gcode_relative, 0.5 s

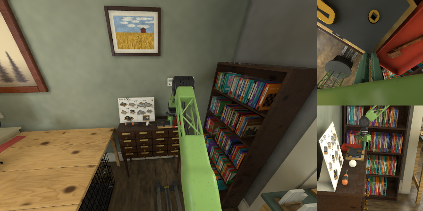R 931 -260 26, 0 0 -100, 63 -78 0, 8. Camera 28 168 744, 86 -26 -43, -29 -96 0

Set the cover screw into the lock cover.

G91 G1 X0.1 Y-0.1 Z10.4 A0.0 B0.0 C0.0 S0.0
